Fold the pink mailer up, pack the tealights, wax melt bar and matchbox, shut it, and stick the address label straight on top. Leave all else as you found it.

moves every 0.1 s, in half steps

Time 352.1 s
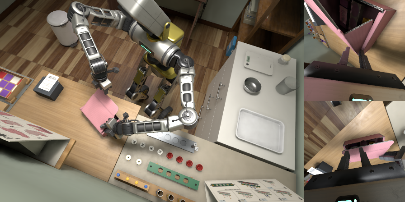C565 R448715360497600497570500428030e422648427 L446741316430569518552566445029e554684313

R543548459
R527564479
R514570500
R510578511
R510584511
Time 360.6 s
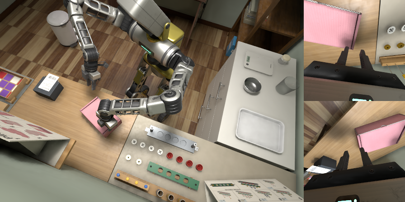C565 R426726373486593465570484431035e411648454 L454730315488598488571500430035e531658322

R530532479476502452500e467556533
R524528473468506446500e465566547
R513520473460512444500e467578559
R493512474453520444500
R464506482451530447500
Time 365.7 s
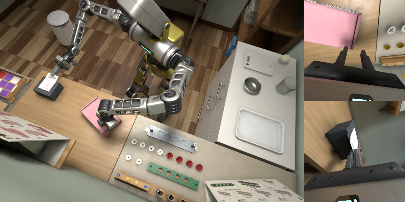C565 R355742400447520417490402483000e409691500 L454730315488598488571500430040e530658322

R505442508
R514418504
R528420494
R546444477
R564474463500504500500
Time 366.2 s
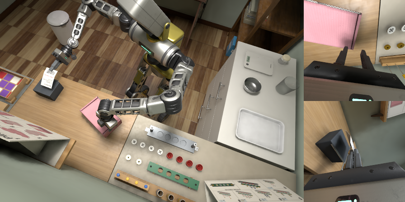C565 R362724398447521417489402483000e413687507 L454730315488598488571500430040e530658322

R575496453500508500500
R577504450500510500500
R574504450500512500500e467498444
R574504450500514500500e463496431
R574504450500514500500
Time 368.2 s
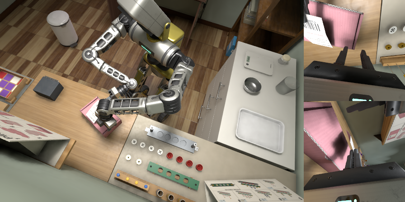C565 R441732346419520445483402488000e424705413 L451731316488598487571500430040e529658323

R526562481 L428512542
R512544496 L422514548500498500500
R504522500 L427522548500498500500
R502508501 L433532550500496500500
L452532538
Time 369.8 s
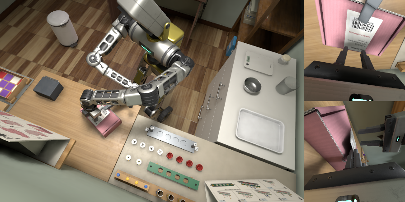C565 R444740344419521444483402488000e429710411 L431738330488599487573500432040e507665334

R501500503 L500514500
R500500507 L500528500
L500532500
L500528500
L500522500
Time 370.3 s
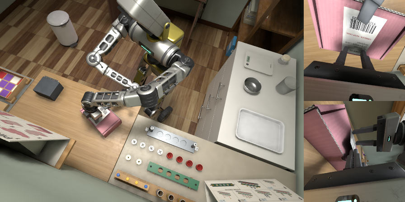C565 R444740345420521444483402488000e428711411 L431744330489599487573500432040e506668333

L500516500
L500512500
hold
hold
R500502500500498500513
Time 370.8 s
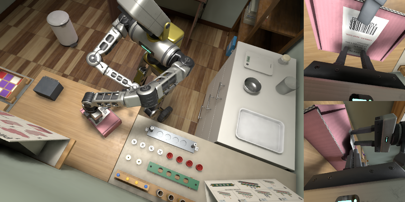C565 R444740345419521445483402488000e428711411 L431745330489598487573499432040e506669333

hold
R500500500
hold
hold
hold
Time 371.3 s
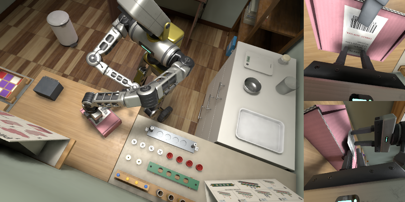C565 R444740345420520444483402488013e428711411 L431745330488598487573500432040e506669333

R507500504e503532514
R518500516e513584539
R527504529503500495500e527610555
R531510537508502488500e540606556
R530524531511502483500e544588550
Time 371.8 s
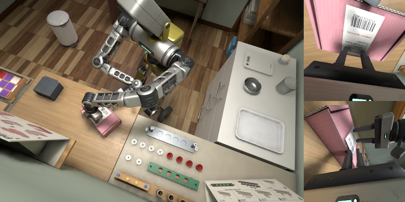C565 R450741351421526445479403485013e433730421 L431745330488598487573500432040e506669333

R519544519516500479500e539566539
R505554503517500477500e527542529 L504510505e502494501
R492556490514500478500 L514510516
R490542486510500485500 L524510525
R493522493 L529512528
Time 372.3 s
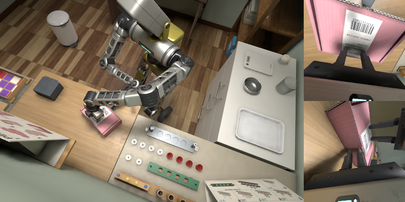C565 R451752352427546449462411474013e439740428 L433745332488598487573500432040e507667333

L529512528
L530512531
L529512533
R497502498 L529512533
L531512534
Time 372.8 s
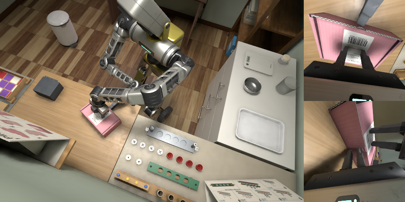C565 R451754352427547450462412473013e439740428 L439745338487598486573500432040e511662332

L533512533
L533512533
L532512532
L526512526
L515510517
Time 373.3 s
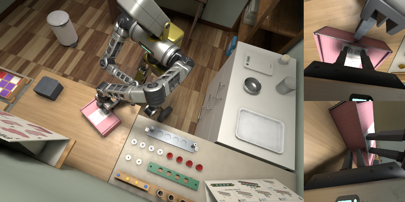C565 R451754352427547450462412473013e439740428 L445745345487598486573500432040e513659331

L509510508
hold
hold
hold
R506492528499508502517 L505470503501500498520
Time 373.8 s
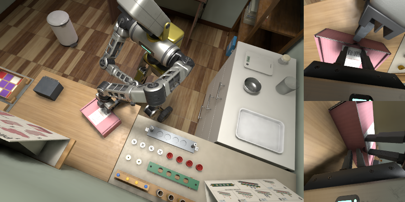C565 R451754352427547450462412473013e439740428 L446745346488598487573500432040e513659331

R509484556498514503500e519524519 L508434498
R489476566497516505500e523538543 L525418480
R456474562497516508500e513536558 L546434465
R440474557497516508500e503528562 L558456449
R440474557498516506500e500522557 L567472443
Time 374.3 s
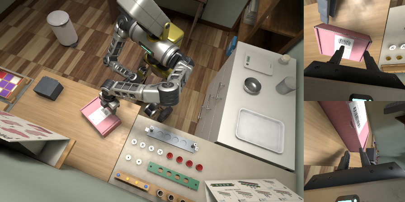C565 R443747368419542460463409481030e442748440 L457729338488598487573500432060e527651328

R440474557498516506500e502518553 L572480439
R440474554497516508500e504518553 L572482439
R434474548496516507500e508516550 L573482442
R430472543497516505500e510512544 L573482442
R426472541498516506500e512510536 L571482441
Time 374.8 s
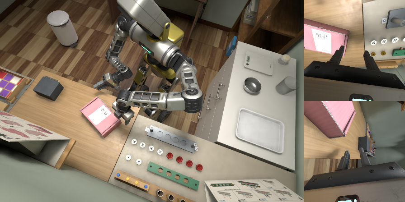C565 R425740382412537471465407488030e443752453 L476724322488598487573500432060e550651322

R432474535497516508500e514510530 L566484445e579526488
R457484523e511508516 L541490465e550526489
R486494508499504502500e504502505 L516498486
R499500502
hold
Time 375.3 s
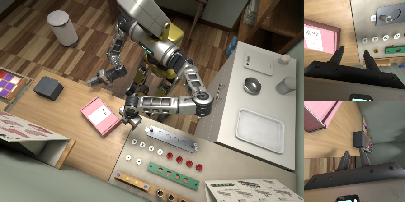C565 R417737386409534476467406491030e445754457 L483722316488598487573500432060e561655320

hold
hold
hold
hold
hold
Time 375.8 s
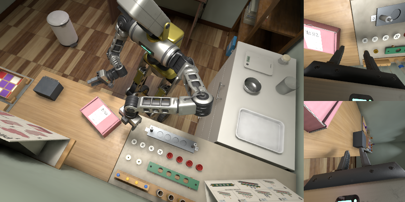C565 R417737386409534476467406491030e445754457 L483722316488598487573500432060e561655320

hold
hold
hold
hold
hold
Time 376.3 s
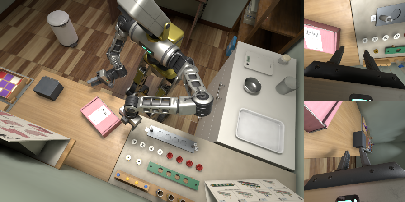C565 R417737386409534476467406491030e445754457 L483722316488598487573500432060e561655320

done
